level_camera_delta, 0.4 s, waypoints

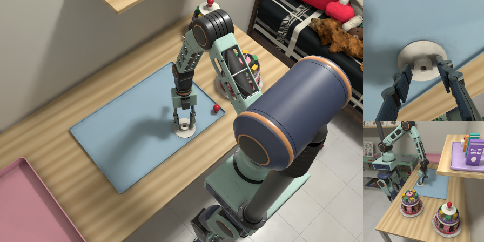R 39 1337 738, 5 96 -27, 98 0 18, 48. Base. Camera 1374, 2 87 49, 100 -2 0

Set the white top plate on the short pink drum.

R500499500500500500481
